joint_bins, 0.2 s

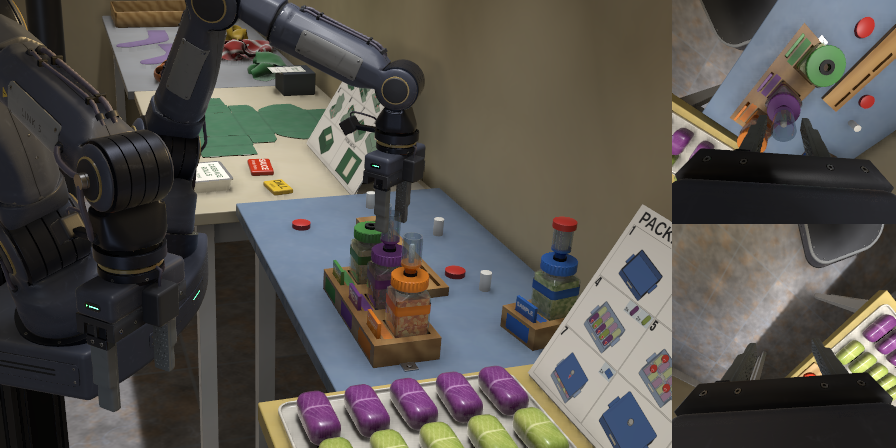R joints 37 7 2 86 -17 75 -19, 353 -503 237, 0 0 -100, 24 97 0, 76. L joints -50 43 -52 85 13 68 -22, 498 118 187, 0 0 -100, 38 93 0, 46. Torso joints 502. Base. Camera 726 -1217 742, -22 90 -39, 97 25 3

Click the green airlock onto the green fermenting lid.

128 128 128 128 128 128 128 175 125 124 125 122 126 138 130 108 128 128 128 128
